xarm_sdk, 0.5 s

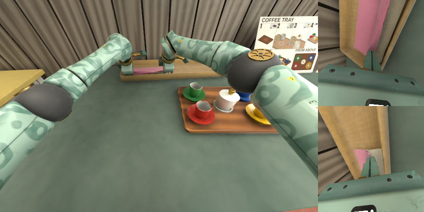R 848 -103 40, 58 0 -82, -82 -1 -58, 2. L 848 93 41, 59 -2 -81, -81 -1 -59, 2. Base. Head -6 46. Camera 273 -8 342, 69 -7 -72, -10 -100 0
right.set_servo_cartesian([848.1, -103.2, 40.2, -144.7, -0.4, -89.8])
right.set_gripper_position(16)
left.set_servo_cartesian([847.6, 93.2, 41.2, -143.7, -1.2, -90.0])
left.set_gripper_position(13)
base.move(0.0, 0.0, 0.0)
head.move(-5.7, 45.9)

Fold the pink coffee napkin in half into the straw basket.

right.set_servo_cartesian([848.1, -103.4, 40.3, -144.7, -0.4, -89.8])
right.set_gripper_position(101)
left.set_servo_cartesian([847.2, 92.5, 41.5, -143.6, -1.2, -90.0])
left.set_gripper_position(98)
base.move(0.0, 0.1, 0.0)
head.move(-5.6, 45.9)
